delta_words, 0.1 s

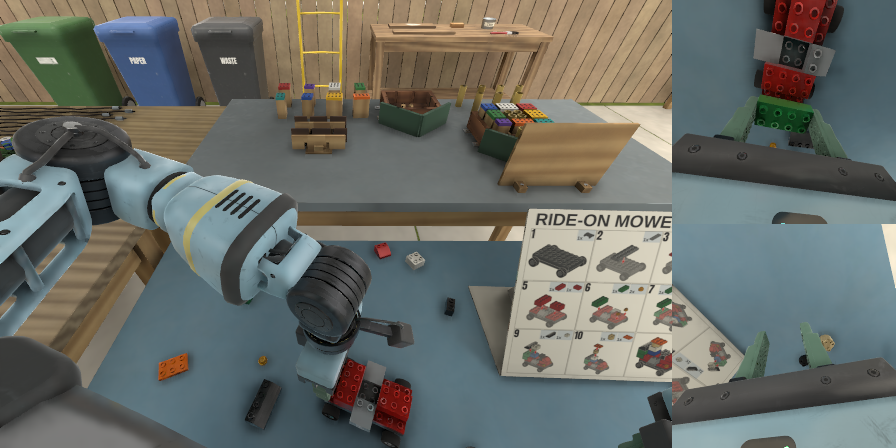R 345 434 46, 1 100 0, -37 0 -93, 41. L -5 468 178, 0 100 0, -37 0 -93, 63. Base. Head 20 43. Camera 1296, 0 68 73, 100 0 0

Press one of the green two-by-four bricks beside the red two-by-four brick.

R right 0 L down 2 away 1 tipaway 0 close 10 B500500500
